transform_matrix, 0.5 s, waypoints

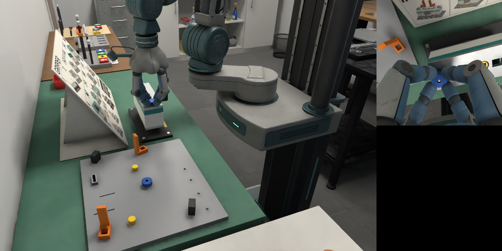R 402 -18 977, 0 0 -100, -88 -48 0, 18, tips 0 -18 156, 18 0 156, 0 19 157, -19 0 157. Base. Camera 576 738 1359, -30 -79 -53, -93 36 -1
matrix: 0.479 -0.878 0.001 0.402 -0.878 -0.479 -0.003 -0.018 0.003 0.001 -1.000 0.977; gripper: 0.018; thumb: 0.000 -0.018 0.156; index: 0.018 0.000 0.156; middle: 0.000 0.019 0.157; ring: -0.019 0.000 0.157
base: 0.000 0.000 0.000

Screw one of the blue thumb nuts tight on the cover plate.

matrix: 0.957 -0.290 -0.001 0.402 -0.290 -0.957 -0.001 -0.018 -0.001 0.001 -1.000 0.991; gripper: 0.027; thumb: 0.000 -0.022 0.157; index: 0.022 0.000 0.157; middle: 0.000 0.023 0.157; ring: -0.023 0.000 0.157
